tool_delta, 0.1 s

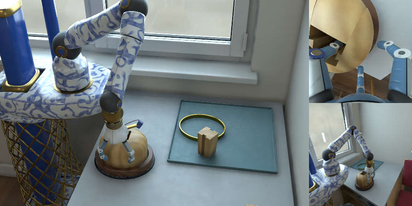R -155 1018 1136, 3 99 11, -18 11 -98, 92, tips 0 -56 146, 46 26 146, -46 27 146. Base. Camera 1112, -1 57 82, 100 2 0

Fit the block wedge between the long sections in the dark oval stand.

R500497472500500500498t500502500i499499500m501499500 B500500500
